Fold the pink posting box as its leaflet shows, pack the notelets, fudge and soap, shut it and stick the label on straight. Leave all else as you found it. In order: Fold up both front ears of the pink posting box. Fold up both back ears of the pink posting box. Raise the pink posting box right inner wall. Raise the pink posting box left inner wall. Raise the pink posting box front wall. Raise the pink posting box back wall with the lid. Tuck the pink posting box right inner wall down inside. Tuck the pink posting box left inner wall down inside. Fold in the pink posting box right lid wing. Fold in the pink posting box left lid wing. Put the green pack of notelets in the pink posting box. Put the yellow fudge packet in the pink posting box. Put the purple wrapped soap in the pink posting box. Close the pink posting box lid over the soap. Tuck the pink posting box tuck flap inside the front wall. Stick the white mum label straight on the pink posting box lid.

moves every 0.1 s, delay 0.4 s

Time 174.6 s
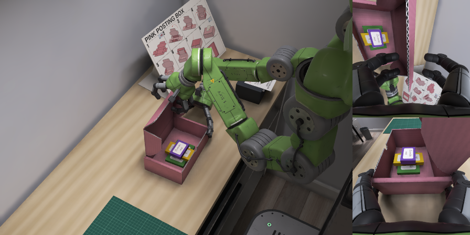C548 R509812516461547421411500545126t519420642i518581641m482582641r482419642e589743529 L491763502456587523423451540047t518532630i518469630m482469630r482532630e558749440

L481481509504500507500
L489488505502500505500
L497495501
hold
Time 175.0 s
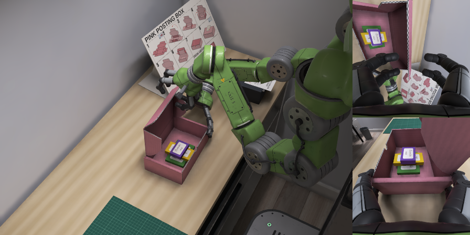C548 R509812516461547421411500545126t519420642i518581641m482582641r482419642e589744528 L492754502450583526427444538047t518532631i518469630m482468630r482532630e561750438

hold
hold
Re496495503 L492506504498499496500e492490505
Ri500475508 L485511506496499492500e484486512
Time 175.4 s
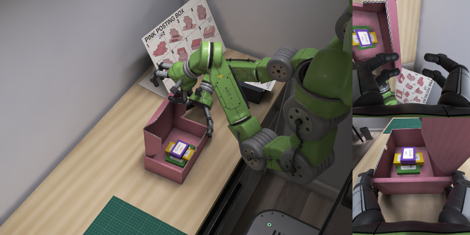C548 R509812516461547421411500545126t519420642i518581641m482582641r482419642e589744528 L487750504446579528430439537047t518532631i518469630m482468630r482532630e559749440

L491513503
L503515498501500500500
L512516494503500505500
L515518492504500508500
L514519493505500510500i500499501
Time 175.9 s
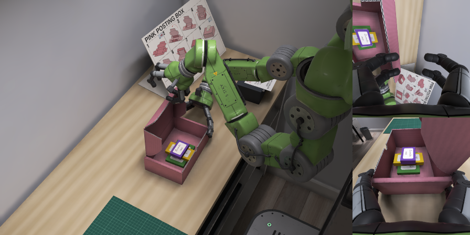C548 R509812516461547421411500545126t519420642i518581641m482582641r482419642e589742529 L484752505450583525426444538047t518532631i518469630m482468630r482532630e556746442

L511521494506500511500
L508523495506500511500
L506523496505500510500t500501501i500498502m500499502r500501501
L503520498502500504500m500498502
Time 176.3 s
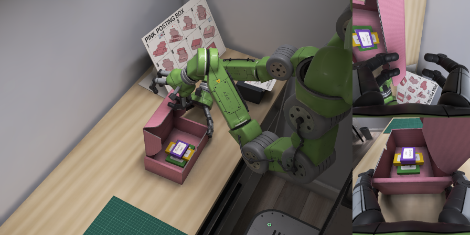C548 R509812516461547421411500545126t519420642i518581641m482582641r482419642e589742529 L487759504446580527429440536047t518532631i518469630m482469630r482532630e562751437

L500516500498500498500t500502502i500496504m500497504r500502503
L498510501495500491500m500497503
L498506501493500485500t500502503i500495504m500496504r500502503
L497505501491500483500m500495504
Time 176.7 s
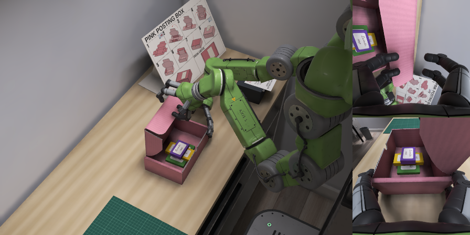C548 R509812516461547421411500545126t519420642i518581641m482582641r482419642e588742529 L491767502436569533438428531047t518532631i518469631m482468631r482532631e572758426

L496505502491500482500i500493505m500494505r500501502
L495505502491500482500t500501501i500493504m500494504
L495506502491500482500m500494504
L496508502491500482500i500495503
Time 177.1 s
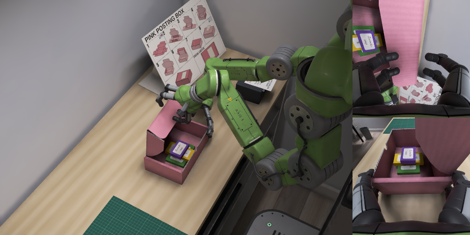C548 R509812516461547421411500545126t519420642i518581641m482582641r482419642e588742529 L491771502444578528430437535050t518534633i518468633m482468633r482534634e568756429

L496509501491500483500t500499498i500500499m500501499r500499498
L497510501492500484500t500496498i500506499m500506499r500496499
L498510500493500486500t500492497i500514497m500514497r500490498
L501509499494500489500t500487495i500523494m500523494r500480494
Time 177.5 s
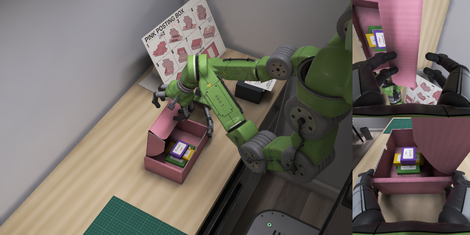C548 R509812516461547421411500545126t519420642i518581641m482582641r482419642e588742529 L490772502466592517417462542056t518535635i518463636m482463636r482535636e557748440

L502509498496500492500t500482492i500531489m500531489r500472488
L502508499498500496500t500484492i500527489m500527489r500474487
Lt500507500i500493499m500493499r500508498
L500507499t500512501i500486502m500486502r500512498
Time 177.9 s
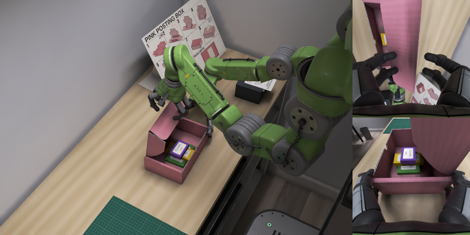C548 R509812516460547421411500545126t519420642i518581641m482582641r482419642e588742529 L490775503489599506411488545049t518531633i518466634m482466634r482531634e547739448

Lt500514502i500481504m500481504r500514498
L500506499500500500500t500504501i500485504m500486504r500507500
Lt500499500m500491503r500500501
Lm500497502
